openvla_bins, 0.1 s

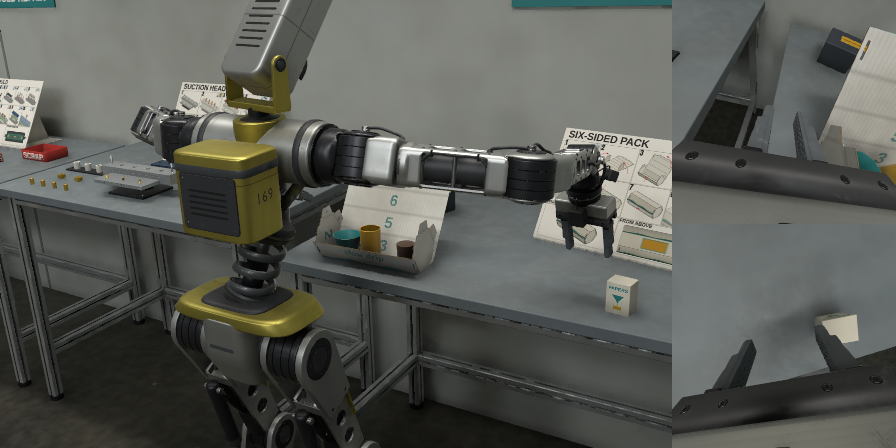R 532 48 1642, 23 84 50, 74 18 -65, 74. L -87 -72 2057, 50 21 84, 84 13 -53, 26. Base. Camera 1545, -6 -94 -33

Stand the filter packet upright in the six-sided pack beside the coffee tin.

138 133 112 128 128 128 172 128 128 128 128 128 128 61 128 128 128
